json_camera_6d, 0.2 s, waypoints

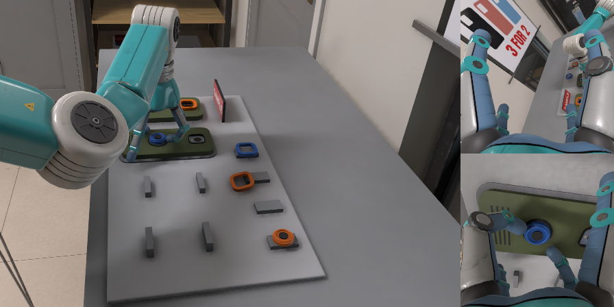R -137 -30 899, -7 83 55, 89 29 -34, 39, tips 0 -26 110, 86 0 116, 0 26 111, -85 0 117. L -235 -492 923, 63 52 -58, -76 28 -58, 126, tips 0 73 123, 73 0 123, 0 -73 123, -73 0 123. Base. Camera 511, 6 -83 -55
{"right": {"position": [-0.137, -0.030, 0.899], "rotation": [0.441, -0.472, 0.763, 0.895, 0.294, -0.335], "gripper": 0.039, "thumb": [0.000, -0.026, 0.110], "index": [0.086, 0.000, 0.116], "middle": [0.000, 0.026, 0.111], "ring": [-0.085, 0.000, 0.117]}, "left": {"position": [-0.235, -0.492, 0.923], "rotation": [0.138, -0.808, -0.573, -0.764, 0.281, -0.580], "gripper": 0.126, "thumb": [0.000, 0.073, 0.123], "index": [0.073, 0.000, 0.123], "middle": [0.000, -0.073, 0.123], "ring": [-0.073, 0.000, 0.123]}, "base": [0.000, 0.000, 0.000]}

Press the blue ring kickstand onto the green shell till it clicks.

{"right": {"position": [-0.136, -0.032, 0.899], "rotation": [0.441, -0.472, 0.763, 0.895, 0.295, -0.335], "gripper": 0.038, "thumb": [0.000, -0.026, 0.110], "index": [0.094, 0.000, 0.110], "middle": [0.000, 0.026, 0.111], "ring": [-0.094, 0.000, 0.110]}, "left": {"position": [-0.235, -0.492, 0.923], "rotation": [0.138, -0.808, -0.573, -0.764, 0.282, -0.580], "gripper": 0.126, "thumb": [0.000, 0.073, 0.123], "index": [0.073, 0.000, 0.123], "middle": [0.000, -0.073, 0.123], "ring": [-0.073, 0.000, 0.123]}, "base": [0.000, 0.000, 0.000]}
